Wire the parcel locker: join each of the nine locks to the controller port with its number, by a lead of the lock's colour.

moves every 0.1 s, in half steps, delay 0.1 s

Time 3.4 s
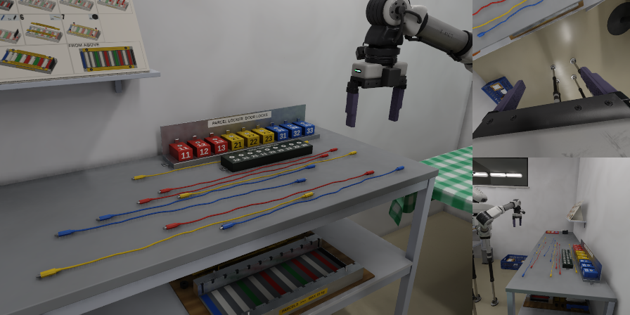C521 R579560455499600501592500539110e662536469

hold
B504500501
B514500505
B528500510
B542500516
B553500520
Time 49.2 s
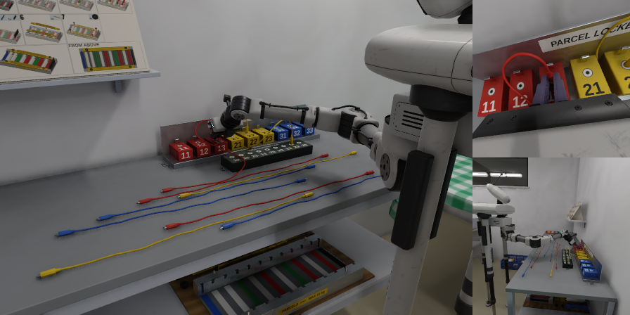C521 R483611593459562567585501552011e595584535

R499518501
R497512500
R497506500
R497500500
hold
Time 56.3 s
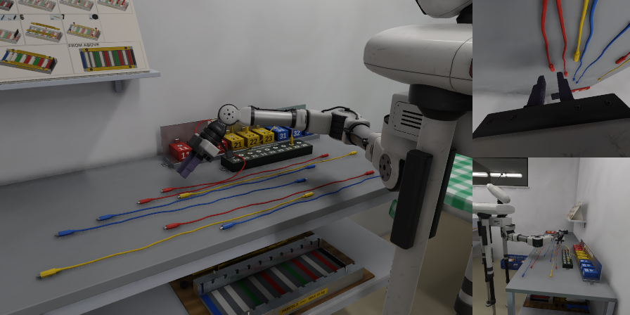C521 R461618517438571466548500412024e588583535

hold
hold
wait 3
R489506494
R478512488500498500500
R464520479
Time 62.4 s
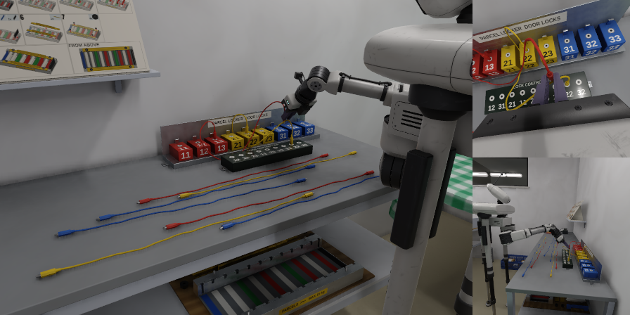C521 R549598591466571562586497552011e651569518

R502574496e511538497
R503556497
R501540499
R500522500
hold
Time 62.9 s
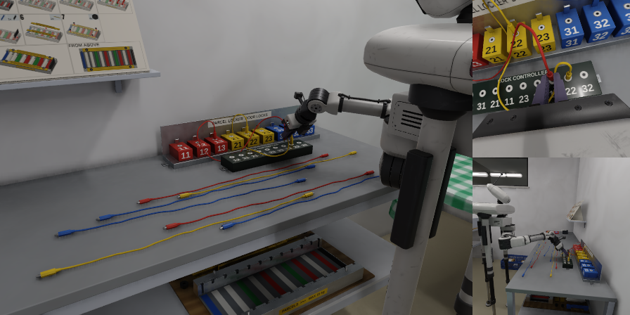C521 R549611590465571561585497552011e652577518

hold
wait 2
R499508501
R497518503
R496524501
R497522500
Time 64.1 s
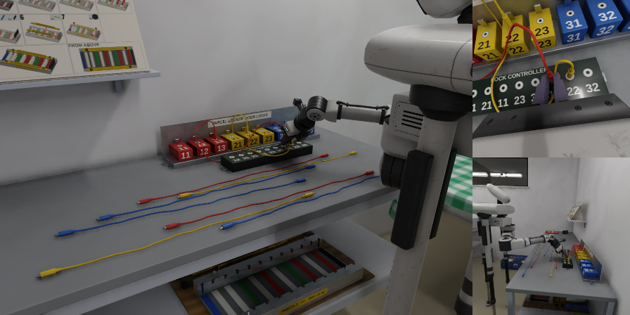C521 R549616591465569563585496552011e652580518

hold
R500516500
R500510500
R500504500
R500500500
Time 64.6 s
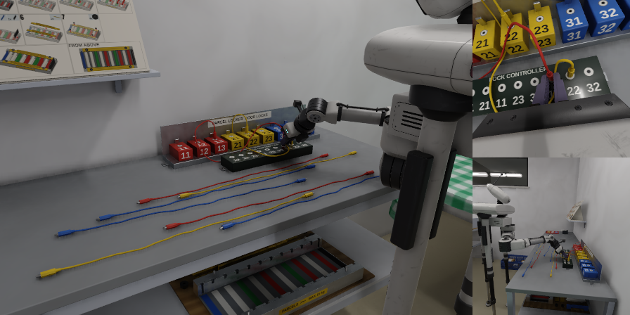C521 R549617591465570563585496552011e652580518

R500498500
hold
hold
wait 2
R500506500
R500512500
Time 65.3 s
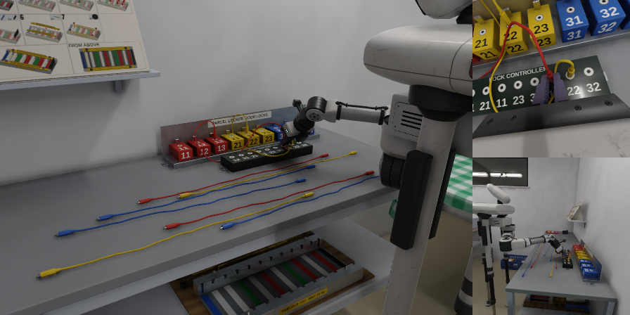C521 R549617591465571562585496552011e652580518

R500518500
R500524500
R499526501
R499524501
R499518501
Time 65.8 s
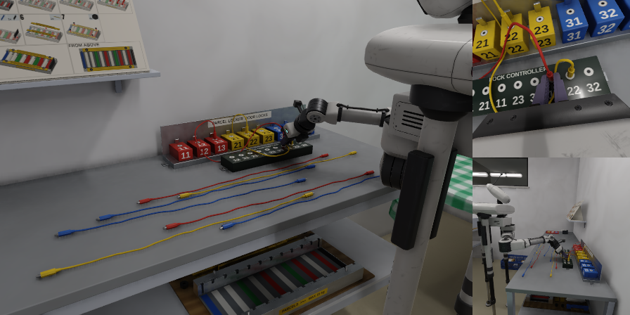C521 R549617591465569563585496552011e652581518

R499512501
R500506500e499490501
R500500500e497488506
Re499494501
hold
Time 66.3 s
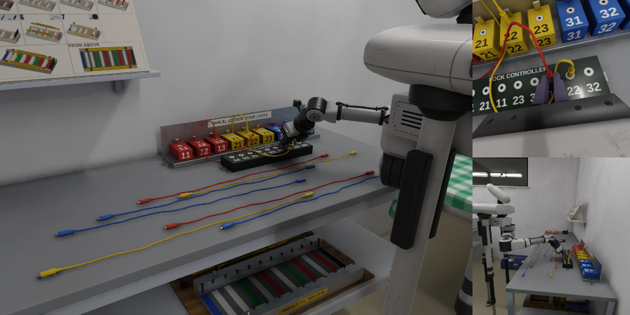C521 R549617591465571562585496552011e652580518

hold
hold
hold
R500500500500500500513
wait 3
R500500500
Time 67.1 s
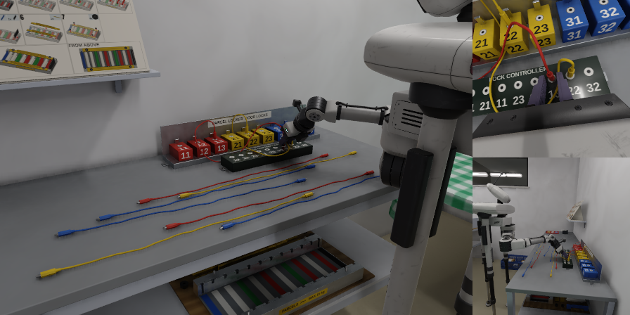C521 R549617591465571562585496552024e652580518

hold
R503494494
R507484487
R512474478499498496500
R515470472497492489500e513456488
R515472469496484479500e503444492
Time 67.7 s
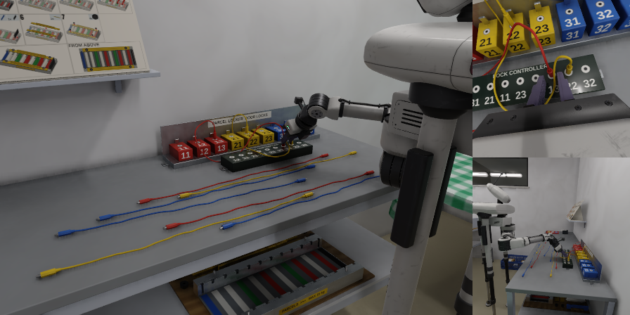C521 R551612587466572561584494554024e654576517

R513476473495480472500
R510480476495478469500
R510484479495478469500
R510486479495478469500
R510484482494478467500
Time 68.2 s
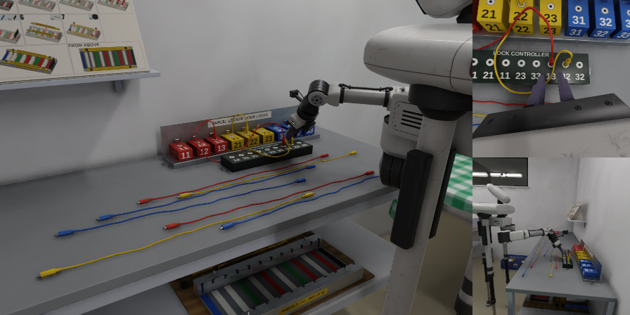C521 R554608581476582552569476569024e652563516

R510484482494478467500
R510484482494478467500
R510486482495478469500e479460501
R512486483495478469500e476460501
R513488485494478467500e477474505
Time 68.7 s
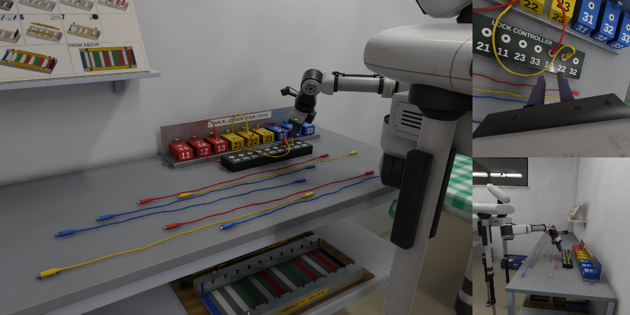C521 R556604576491589545545463581024e646553517

R512490486494476467500e478494512
R513492488494476467500e480502514
R516492490495478469500e480498511
R516494490495478469500e477504514
R517494492495478469500e477504514
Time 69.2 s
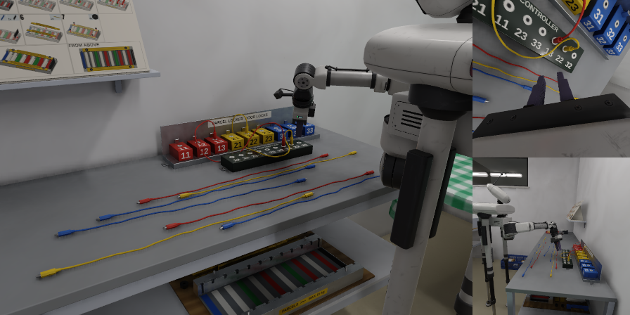C521 R560601573508591541517459590024e641552519

R517498495494478467500
R518498496495478469500
R520500498495478469500
R520502500495478469500
R520504503494478467500
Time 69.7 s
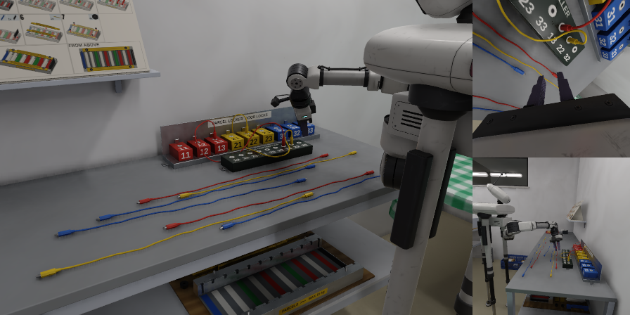C521 R565601572525588540488462592024e636549521

R523504503494478467500
R521506505497478467500
R522508506497478467500
R522510509495478469500e483482500
R522508509495478469500
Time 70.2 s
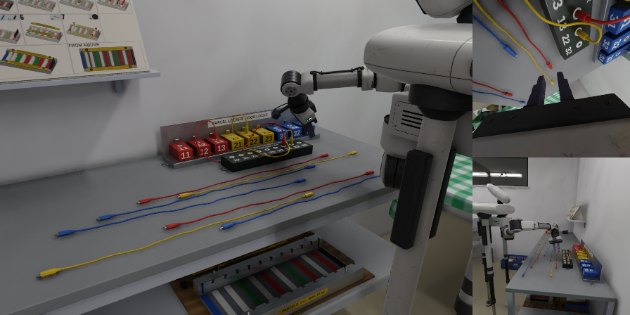C521 R570603574541581542461474588024e632546521

R522510509495478469500
R524512508494478467500
R522516509494478467500
R521520510495476469500
R520532509496480473500
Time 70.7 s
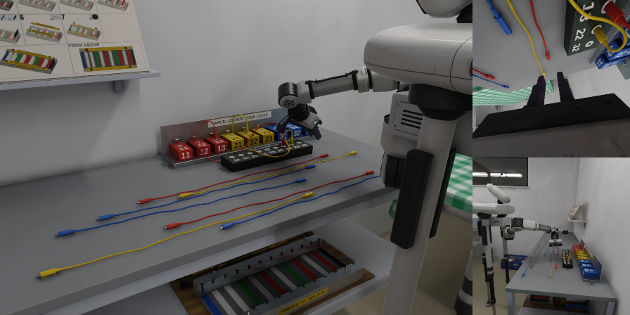C521 R576606576553569548439492579024e628544522

R517546506496484479500
R508552503498490486500e488516511
R501546501
R500530500
R500514500
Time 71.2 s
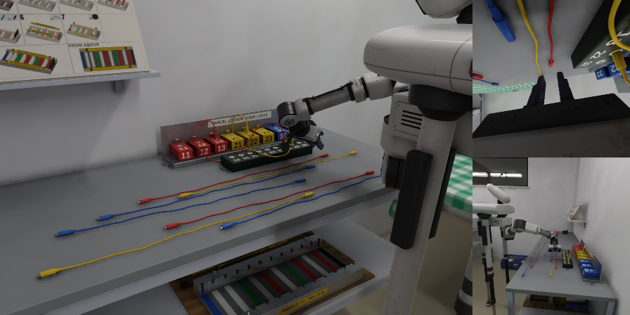C521 R578617577557564552433500574024e626547524

hold
hold
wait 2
R511506509
R521514519
R532522530
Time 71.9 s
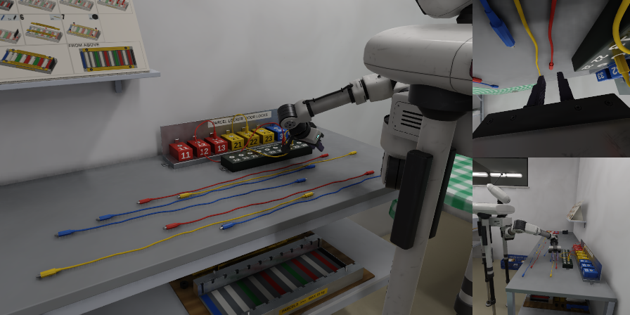C521 R580618579557564552433500574024e627548524

R536526535
R532526530
R524526522
R514524514e503510503
R508524509e498508504
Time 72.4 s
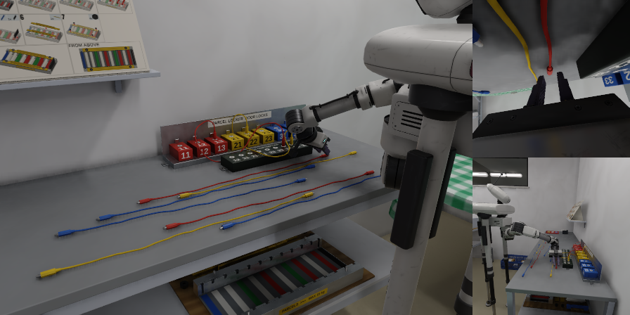C521 R587625586557564551433500574024e631552524

hold
R501506501
R500500500
R500500500500502500476
hold
R500500500500500500500
